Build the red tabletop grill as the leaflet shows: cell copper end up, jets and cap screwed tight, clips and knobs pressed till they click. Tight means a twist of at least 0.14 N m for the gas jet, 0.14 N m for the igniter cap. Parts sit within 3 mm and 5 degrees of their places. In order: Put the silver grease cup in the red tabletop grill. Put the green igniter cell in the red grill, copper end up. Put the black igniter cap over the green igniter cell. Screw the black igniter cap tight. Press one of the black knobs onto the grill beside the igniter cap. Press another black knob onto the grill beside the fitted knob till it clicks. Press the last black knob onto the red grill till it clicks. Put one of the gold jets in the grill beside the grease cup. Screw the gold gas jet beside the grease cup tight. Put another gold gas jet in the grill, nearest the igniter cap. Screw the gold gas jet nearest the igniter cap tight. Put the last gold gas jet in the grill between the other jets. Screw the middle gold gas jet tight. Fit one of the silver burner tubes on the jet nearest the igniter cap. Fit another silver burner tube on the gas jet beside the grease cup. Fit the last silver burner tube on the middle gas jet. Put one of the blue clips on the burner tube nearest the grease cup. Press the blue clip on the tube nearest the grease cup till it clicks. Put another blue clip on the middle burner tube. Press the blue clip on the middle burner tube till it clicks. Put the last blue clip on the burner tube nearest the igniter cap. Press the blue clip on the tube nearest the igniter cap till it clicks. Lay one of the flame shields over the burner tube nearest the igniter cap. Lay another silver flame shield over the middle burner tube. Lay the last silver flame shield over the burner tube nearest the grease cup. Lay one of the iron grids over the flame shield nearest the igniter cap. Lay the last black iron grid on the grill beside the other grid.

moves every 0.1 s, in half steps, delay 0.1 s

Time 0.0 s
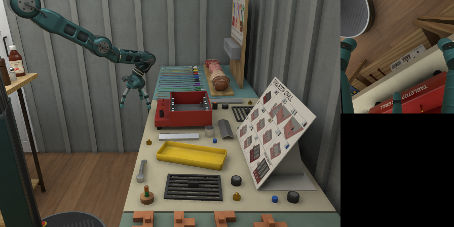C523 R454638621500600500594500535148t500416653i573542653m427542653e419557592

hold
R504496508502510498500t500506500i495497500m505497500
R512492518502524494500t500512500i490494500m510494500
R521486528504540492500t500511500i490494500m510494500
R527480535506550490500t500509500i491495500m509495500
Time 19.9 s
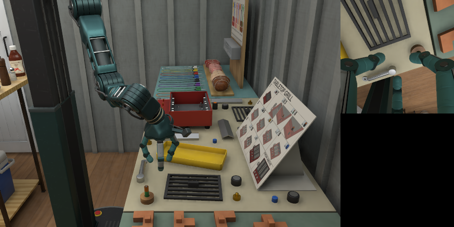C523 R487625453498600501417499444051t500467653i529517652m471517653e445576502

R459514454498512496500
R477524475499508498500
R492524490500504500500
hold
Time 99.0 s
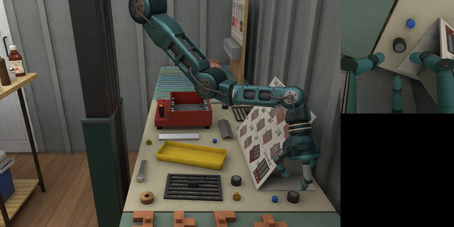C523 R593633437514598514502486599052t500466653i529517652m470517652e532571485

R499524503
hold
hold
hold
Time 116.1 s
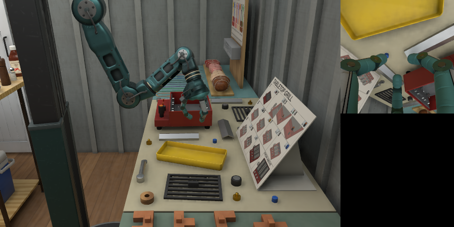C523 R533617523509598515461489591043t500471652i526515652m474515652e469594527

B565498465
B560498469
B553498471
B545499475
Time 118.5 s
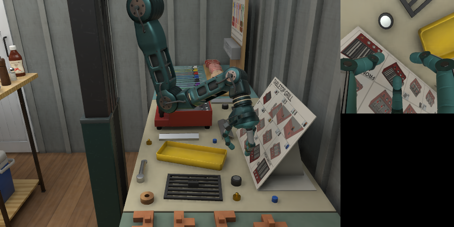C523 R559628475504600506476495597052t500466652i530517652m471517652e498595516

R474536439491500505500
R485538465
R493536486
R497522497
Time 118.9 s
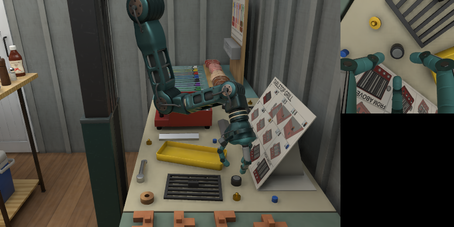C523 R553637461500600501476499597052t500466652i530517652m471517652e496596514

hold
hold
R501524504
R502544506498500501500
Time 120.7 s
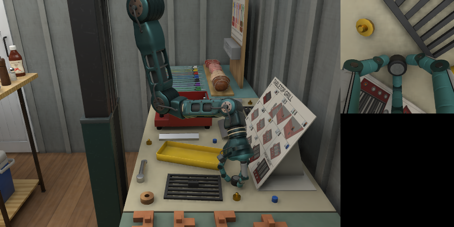C523 R553649462500600500476500597034t500475652i522513652m478513652e494596516

Rt500526486i468481479m532481478
Rt500527486i467481478m533481477
R500496500i468482478
R500478500
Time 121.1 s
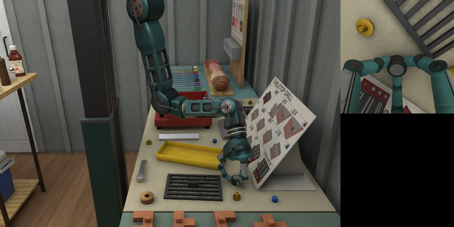C523 R553649462500600500476500597028t500478651i519511651m481511651e494596516

R501456502500498500500i469482479m531482478
R502436512499490503500t500526486
R506428528499480504500
R512440564501468508500
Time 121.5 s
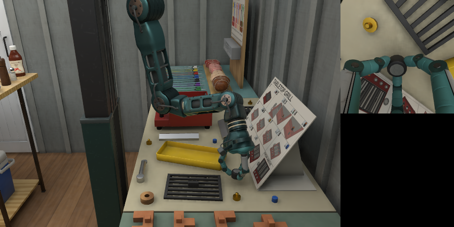C523 R553641463500600499474501597028t500478651i519511651m481511651e494596516

R517460600501460508500
R518474621501458508500i470482480m530482479
R513480625501460508500
R510484624502460506500
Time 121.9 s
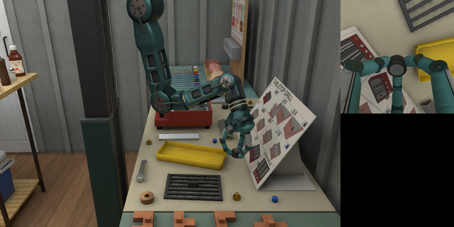C523 R556631481495600498450499587028t500478651i519511651m481511651e493597520

R506486623503460503500
R502484625503460503500
R497484624505458502500
R495482623505456502500
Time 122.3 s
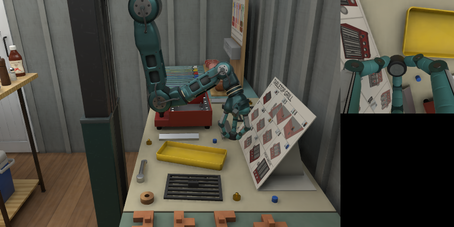C523 R557628506492600496427497569028t500478651i519511651m481511651e489598525

R489480623507456502500
R484478622509456501500
R479476620509454501500
R472472618511452500500
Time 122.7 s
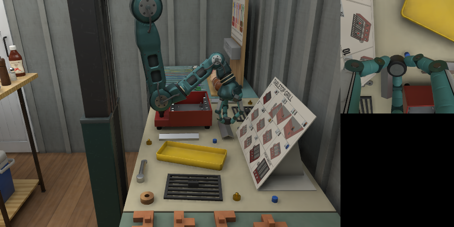C523 R555623532493600497409495542028t500478651i519511651m481511651e488598527

R464468615511450502500
R455470612513450502500i471482480m530481480
R448474610514450504500t500525486i471482480m530481479
R436482606515452505500i471482480m530481479
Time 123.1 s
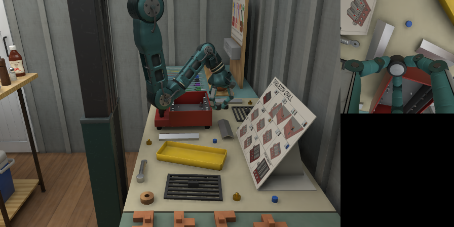C523 R548617556493600500401493507028t500478651i519511651m481511651e488598530

R430490601513454506500i471482480m530481479
R422498598513454506500i471482480m530481479
R418500593513454506500i470481479m530481478
R413500588513456508500t500526486i470481479m530481478
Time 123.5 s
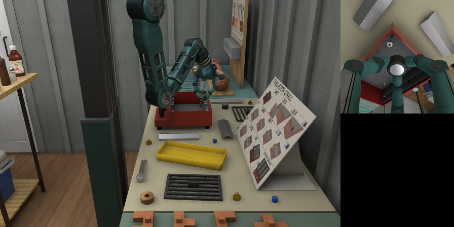C523 R531615580488599506406491469028t500478651i519511651m481511651e486597533

R407498586513456508500i470481479m530481478
R404498583513456508500i470481479m530481478
R403498579513456506500i470481479m530481478
R402502575510456503500i471481479m530481478
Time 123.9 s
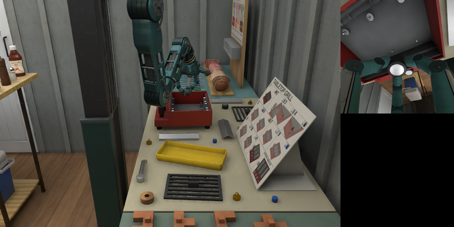C523 R512614597482598509421490440028t500478651i519511651m481511651e484597536

R401508573506456498500i471481480m530481479
R409524562499462485500i471481480m530481479
R426540548495468474500i471481480m530481479
R451548528494478470500i471481480m530481479
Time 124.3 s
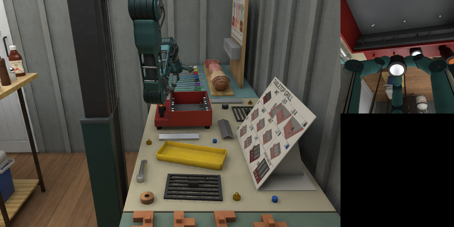C523 R492617610486599504442495419028t500478651i519511651m481511651e481597540

R474546511496488476500i471481480m530480479
R490542501497496486500i471481480m529480479
R497538499i471481480m529480479
R500524500t500525486i471481480m529480479
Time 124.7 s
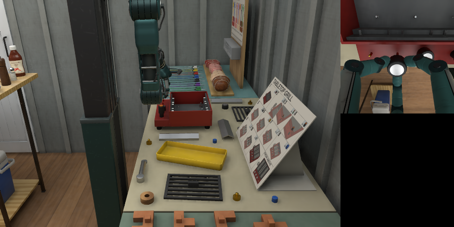C523 R488626613501600500448500414028t500478651i519511651m481511651e479597539

Ri471481480m529480479
Ri471481480m529480479
R500500500i471481480m530480479
Rt500526486i471481479m530480478
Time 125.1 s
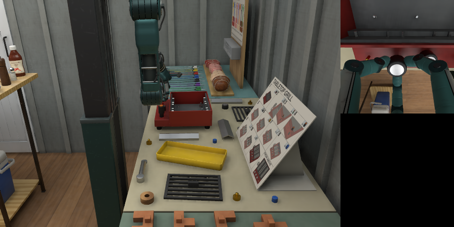C523 R488629613501600500448501415028t500478651i519511651m481511651e479597537

R504504499502500506500i471481479m530480478
R503508497503500508500i471481479m530480478
R503510497502500506500i471481479m530480478
R500512500i471481479m529480478
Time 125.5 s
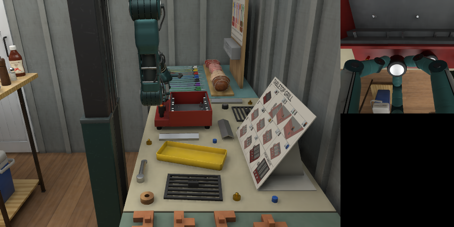C523 R488630613498600501448500415028t500478651i519511651m481511651e480598536

R500514500i471480480m529480479
R500512500i471480480m529480479
R500506500i471480479m529480478
Ri471480480m529480479
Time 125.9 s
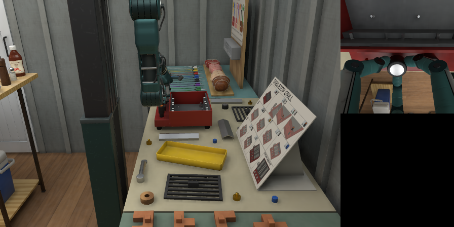C523 R488632613497600501448500415028t500478651i519511651m481511651e480598535

Ri471480480m529480479
Ri471480480m529480479
R500504500i471480480m529480479
R500512500i471480480m529480479
R502520499t500525486i471480480m529479479
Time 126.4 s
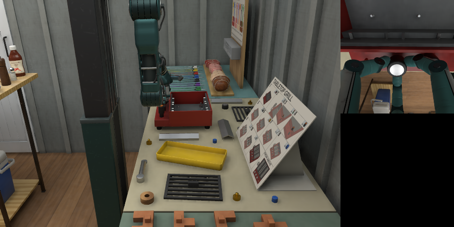C523 R488633613497600501448500415028t500478651i519511651m481511651e480598535

R502522499i472480480m529479479
R502520499i472480480m529479479
R502520499i472480480m529479479
R502526499t500526486i471480479m529479478
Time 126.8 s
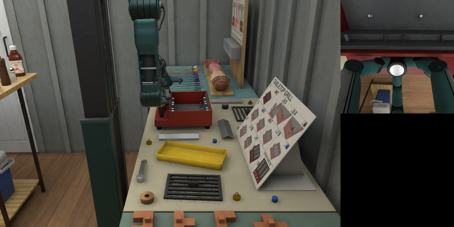C523 R488636613497600502448500415027t500478651i519511650m481511651e480598534

R502526499i471480480m530479478
Ri469482479
hold
R504522499
R504512499
R503500501
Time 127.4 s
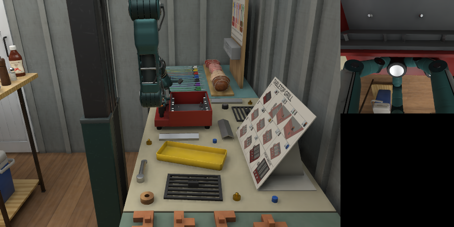C523 R488636613497600503448501415027t500478651i519511650m481511650e479598533

R503492501
R502486499
Ri469482478m532481477
hold
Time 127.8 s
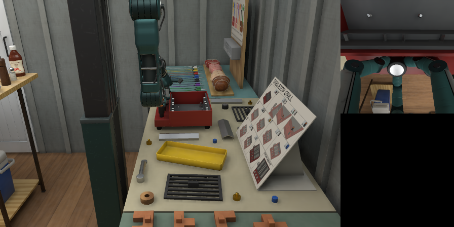C523 R488635613497600501448499415028t500478651i519511651m481511651e479598534

hold
R504492499t500514494i483490491m517490491
R504494499t500501500i499500500m501500500
Rt500499500i501500500m499500500
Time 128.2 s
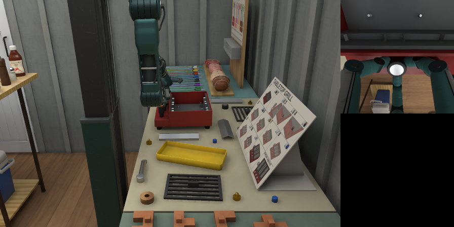C523 R488636613497600501448499415028t500478651i519511651m481511651e480598534

R503496501t500499500i501501500m499500500
Rt500499499i501501499m499500499
R502494499t500498499i502501499m499501499
R500476500
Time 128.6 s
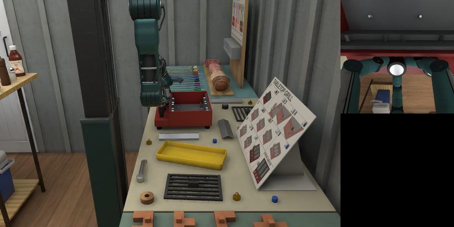C523 R488635613497600501448500415034t500475652i521512651m478513652e480598534

R498458501i501501500
R494448506506504494500
R491448516513508483500t500498501i502501501m498501500
R490460544515514471500i503502502m497501501
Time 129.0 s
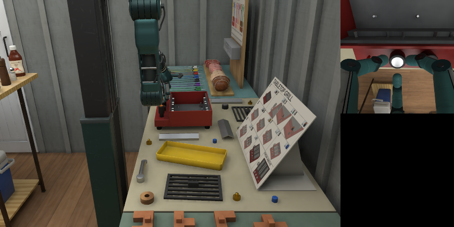C523 R488628613499600503447502415036t500473651i522513650m477513651e479597536

R500472572514522467500t500498501
R532474584510524473500t500498501i502501501
R571472579503522484500
R601476564498518494500
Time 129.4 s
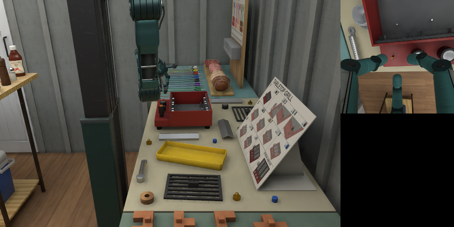C523 R490620626520597511439521424042t500471652i525514652m475515652e476595547

R617484548498516501500
R622492533499516503500
R622498527499516504500
R623500522499514504500
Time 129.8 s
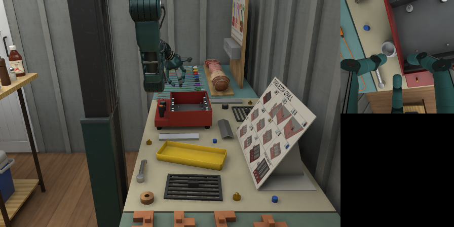C523 R512617637522597507430521432042t500470652i525515652m475515652e482590561

R624504520499514504500
R626508513502514506500
R625514504502514506500
R621526493503514508500
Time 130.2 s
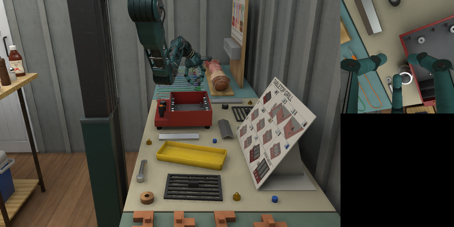C523 R538618641519598504422517440042t500470653i525515652m475515652e494585569

R615538483503512509500
R602548470503510509500
R587554465503510509500
R566556464504508511500
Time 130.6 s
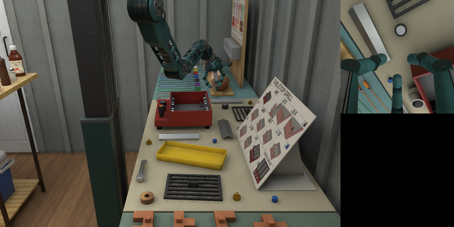C523 R562625638513599503416512448042t500470653i525515652m475515652e506580571

R547554471504506511500
R525548481
R510540492503502501500
R501524497
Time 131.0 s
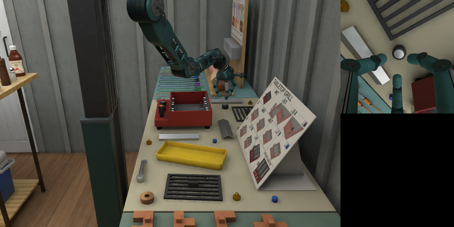C523 R572636632505600505413507452042t500470653i525515652m475515652e513578569

R499508498500500500500
hold
hold
R498522501t500497500i503502500m497502500
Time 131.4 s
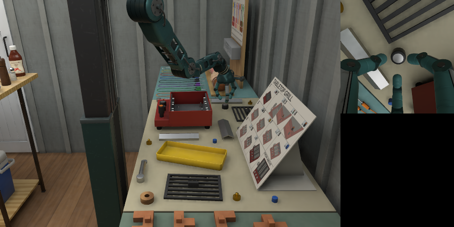C523 R572639632505600505413507452042t500470653i525515652m475515652e513578569

R496542501t500496500i504502500m496502500
R498544501m496502500
R500534500t500498500
R500524500
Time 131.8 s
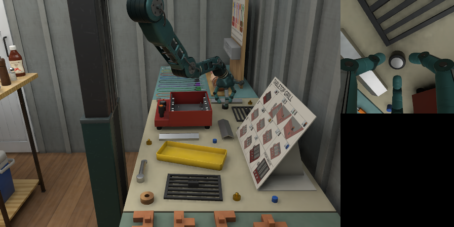C523 R572645632505600505413507452050t500467653i529516652m472516652e514578569

R500516500
R500508500
hold
hold
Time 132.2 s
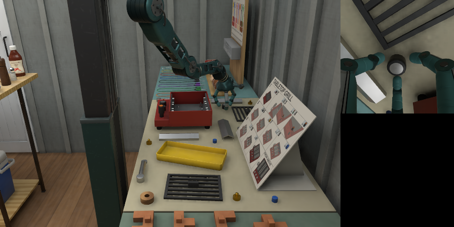C523 R572649632505600505413507452051t500466653i529517652m470517652e514577570

hold
Rt500503500i498499500m502499500
Rt500509500i493496500m507496500
Rt500512500i490494500m510494500
Rt500503499i497498499m503498499
Rt500512495i485491493m515491493
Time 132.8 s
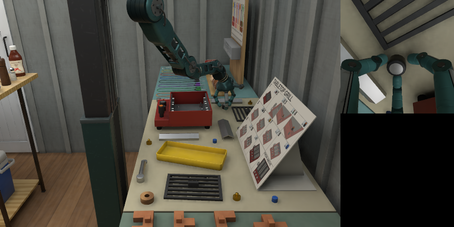C523 R572649632505600505413507452038t500474653i524514653m476514652e514577570

Rt500504498i495497498m505497498
Rt500514495i484491493m516491493
Rt500523490i472484484m527484484
R500496500t500528485i466480476m534481477
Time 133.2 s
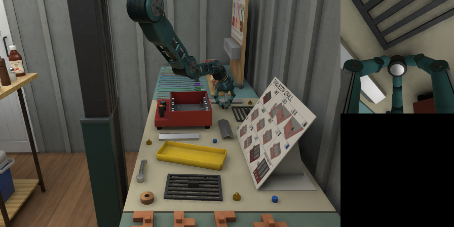C523 R572649632505600505413507452030t500477651i520512651m479512651e514577570

R500476500
R498452501t500526486i469482478m531482479
R492428507500496500500i470483479m530483480
R481414517498492501500t500525487i471483480m529483481
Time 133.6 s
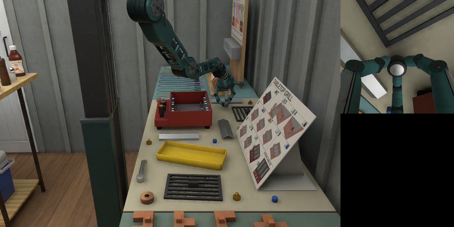C523 R572643632506600505413507452028t500478651i519511651m481511651e513578569

R458414536500484500500t500524488i471483481m529484482
R434420553500480500500m528484482
R412432557498478501500i472484482
R399442551498480501500
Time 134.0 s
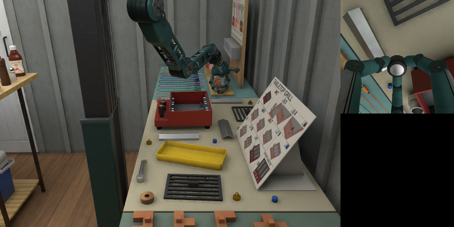C523 R562625640505600506419508442028t500478651i519511651m481511651e508578572

R387458529498480501500
R379472507496482501500t500523488m527484483
R376480491496482501500
R375486483496484501500
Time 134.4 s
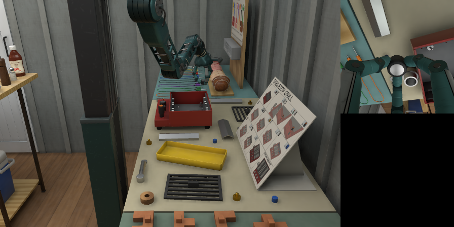C523 R541618646505600505427507432028t500478651i519511651m481511651e500581573

R377490476496484501500
R375492472496486501500
R377496470497486503500
R380500466497486503500
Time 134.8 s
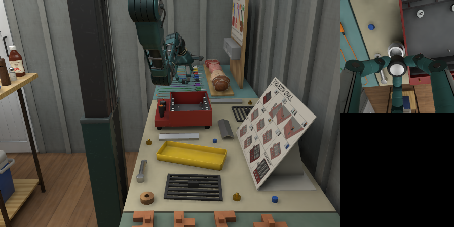C523 R515615641505600504435506424028t500478651i519511651m481511651e488587567

R389512461499486503500
R405528459501486502500
R440546462503486503500
R474556469507488502500
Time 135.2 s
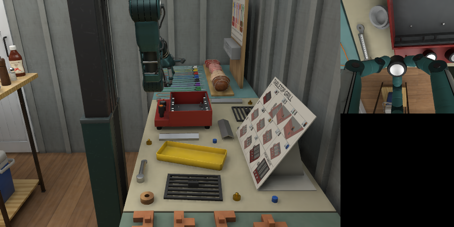C523 R491617633503600504443505418028t500478651i519511651m481511651e480591558

R493554481
R499544492
R500524500
hold
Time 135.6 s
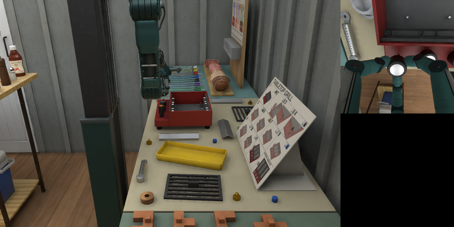C523 R488628629502600507448507415028t500478651i519511651m481511651e479595548

hold
R500500500
hold
R502504499495498504500
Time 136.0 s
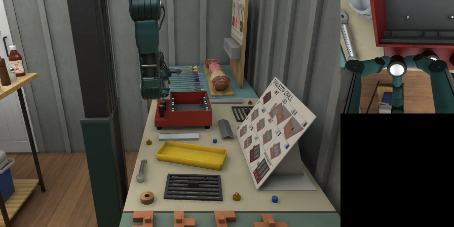C523 R488629629502600507448507415028t500478651i519511651m481511651e479595548

R504508499490498508500
R504510501
R502514499
R499514498
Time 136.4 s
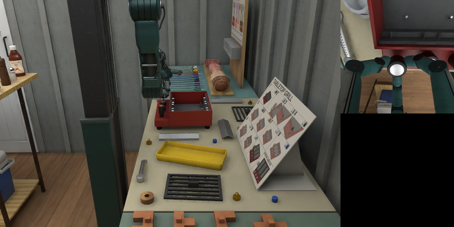C523 R488630629499600503448502414028t500478651i519511651m481511651e480594550

R499512498
hold
hold
hold
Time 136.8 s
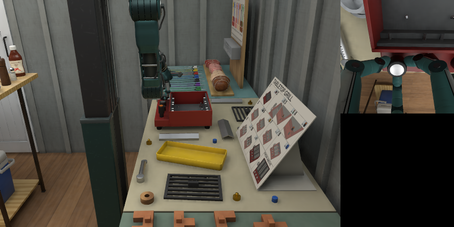C523 R488633629499600503448502414028t500478651i519511651m481511651e480595549

R500510500
R499518498
R499522498
R500520500
